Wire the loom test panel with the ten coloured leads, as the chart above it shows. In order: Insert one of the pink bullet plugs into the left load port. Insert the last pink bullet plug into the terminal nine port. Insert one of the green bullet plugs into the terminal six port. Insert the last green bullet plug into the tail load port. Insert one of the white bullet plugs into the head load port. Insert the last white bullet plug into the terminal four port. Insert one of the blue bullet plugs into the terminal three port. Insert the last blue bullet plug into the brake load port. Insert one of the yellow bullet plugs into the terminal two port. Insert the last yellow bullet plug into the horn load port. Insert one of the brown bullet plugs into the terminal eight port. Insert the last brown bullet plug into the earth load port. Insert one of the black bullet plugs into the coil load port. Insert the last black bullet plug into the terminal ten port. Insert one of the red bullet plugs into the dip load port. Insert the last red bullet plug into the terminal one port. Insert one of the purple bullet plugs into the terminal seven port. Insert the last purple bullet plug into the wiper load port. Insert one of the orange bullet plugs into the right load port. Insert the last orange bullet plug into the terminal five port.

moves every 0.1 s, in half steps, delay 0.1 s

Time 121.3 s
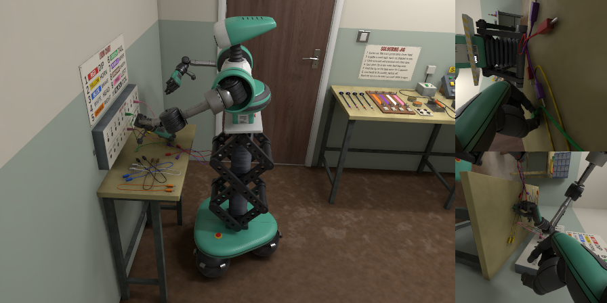C531 R419699740429567477531500405010t515529624i515565626m506544574r490540566l478539560e525664781 L431739670519572566404500528000t515463624i516441626m506456574r490460566l479461560e447670590

Lt503475489i505526488m500500497r500500497l501499497
Lt503474488i505529486m500500497r500500497
Lm500500497l501500498
Lm500500497r500500497l500500498
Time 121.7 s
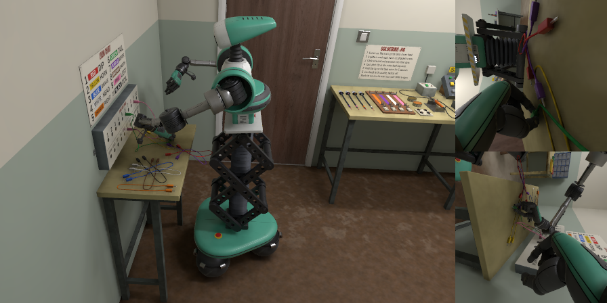C531 R419699740429567477531500405010t515529624i515565626m506544574r490540566l478539560e525664781 L431739670519572566404500528000t515462624i516441626m506456570r490460562l479460556e447670590

Lm500500497l500500498
hold
Lt504474488m500500497r500499497l500499498
L502500501
L515492499
L530482499m500499498r500499499l500499499
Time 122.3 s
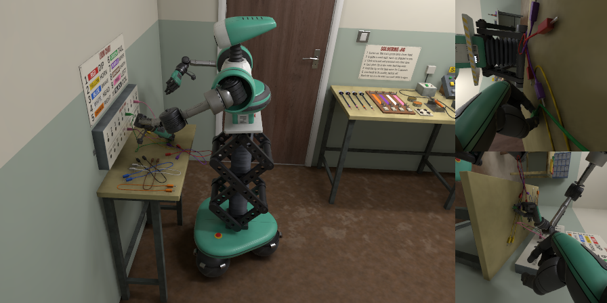C531 R419699740429567477531500405010t515529624i515565626m506544574r490540566l478539560e525664781 L431739670519572566404500528000t515462624i516441626m506456565r490459557l478459552e447670590

L543468495502496501500t503481492i504522491m500499498l500499499
L548454493503490499500t502484494i503518493r500499499
L534444485504480500500t503481493i504521492r499499499e516476425
L516438480506470500500t503478491i505523490e522472421
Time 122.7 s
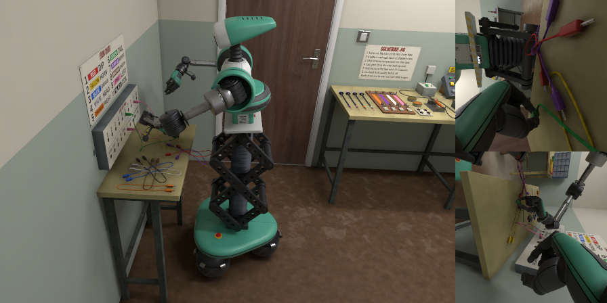C531 R419699740429567477531500405010t515529624i515565626m506544574r490540566l478539560e525664781 L439733669517572567403499524000t515462624i516441626m506455563r490458556l478458551e449668580

L500438477506466500500t503476490i503526488r499499500e527474423
L492440476506464502500t504473488i504528486e532474429
L488438476506460502500r500499500
L482434474507456503500
